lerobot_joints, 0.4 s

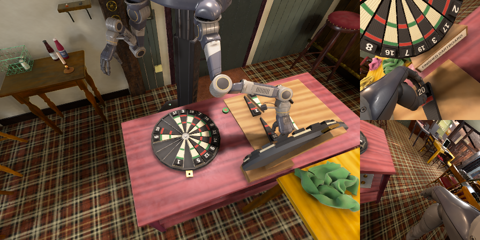R joints 91 21 -69 141 31 -107 4, 335 -266 184, 0 0 -100, 100 0 0, 96, tips 15 -12 123, 21 106 124, 4 106 125, -13 107 122, -28 104 102. L joints 46 62 86 65 -27 -70 -76, 243 728 41, 0 0 -100, -71 -70 0, 21, tips 15 -28 124, 24 -64 125, 6 -64 125, -10 -40 63, -21 -39 56. Torso joints 601. Base. Camera 904 545 887, -49 -31 -82, -50 87 -3
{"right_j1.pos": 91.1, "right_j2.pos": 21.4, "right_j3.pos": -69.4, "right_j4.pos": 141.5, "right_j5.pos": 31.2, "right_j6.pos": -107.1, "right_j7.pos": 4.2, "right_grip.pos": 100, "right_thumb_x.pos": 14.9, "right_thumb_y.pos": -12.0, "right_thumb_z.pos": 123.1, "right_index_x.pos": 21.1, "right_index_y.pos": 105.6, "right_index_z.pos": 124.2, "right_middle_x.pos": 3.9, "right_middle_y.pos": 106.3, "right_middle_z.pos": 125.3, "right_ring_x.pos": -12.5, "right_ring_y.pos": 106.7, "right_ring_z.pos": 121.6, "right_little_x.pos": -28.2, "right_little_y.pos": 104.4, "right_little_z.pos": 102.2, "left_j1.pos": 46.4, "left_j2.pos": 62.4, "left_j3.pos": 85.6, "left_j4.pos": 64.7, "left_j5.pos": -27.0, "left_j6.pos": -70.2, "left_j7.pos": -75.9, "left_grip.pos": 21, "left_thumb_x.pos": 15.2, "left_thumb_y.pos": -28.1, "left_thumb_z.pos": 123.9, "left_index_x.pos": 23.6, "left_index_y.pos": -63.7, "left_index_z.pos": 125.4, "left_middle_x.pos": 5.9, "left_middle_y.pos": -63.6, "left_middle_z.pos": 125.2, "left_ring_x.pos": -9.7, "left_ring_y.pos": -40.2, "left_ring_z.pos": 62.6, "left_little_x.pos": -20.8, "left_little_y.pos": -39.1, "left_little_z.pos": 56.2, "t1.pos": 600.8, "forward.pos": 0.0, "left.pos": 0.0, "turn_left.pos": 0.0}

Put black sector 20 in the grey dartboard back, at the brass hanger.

{"right_j1.pos": 90.8, "right_j2.pos": 21.7, "right_j3.pos": -69.1, "right_j4.pos": 141.5, "right_j5.pos": 31.5, "right_j6.pos": -107.2, "right_j7.pos": 4.5, "right_grip.pos": 100, "right_thumb_x.pos": 14.9, "right_thumb_y.pos": -12.0, "right_thumb_z.pos": 123.1, "right_index_x.pos": 21.1, "right_index_y.pos": 105.6, "right_index_z.pos": 124.3, "right_middle_x.pos": 3.9, "right_middle_y.pos": 106.3, "right_middle_z.pos": 125.3, "right_ring_x.pos": -12.6, "right_ring_y.pos": 106.7, "right_ring_z.pos": 121.6, "right_little_x.pos": -28.2, "right_little_y.pos": 104.3, "right_little_z.pos": 102.2, "left_j1.pos": 45.5, "left_j2.pos": 64.7, "left_j3.pos": 85.5, "left_j4.pos": 67.2, "left_j5.pos": -29.0, "left_j6.pos": -72.5, "left_j7.pos": -75.6, "left_grip.pos": 6, "left_thumb_x.pos": 17.4, "left_thumb_y.pos": -50.7, "left_thumb_z.pos": 116.1, "left_index_x.pos": 21.8, "left_index_y.pos": -51.5, "left_index_z.pos": 121.3, "left_middle_x.pos": 5.7, "left_middle_y.pos": -53.2, "left_middle_z.pos": 121.3, "left_ring_x.pos": -9.7, "left_ring_y.pos": -40.2, "left_ring_z.pos": 59.2, "left_little_x.pos": -20.7, "left_little_y.pos": -39.4, "left_little_z.pos": 53.3, "t1.pos": 600.0, "forward.pos": 0.0, "left.pos": 0.0, "turn_left.pos": 0.0}
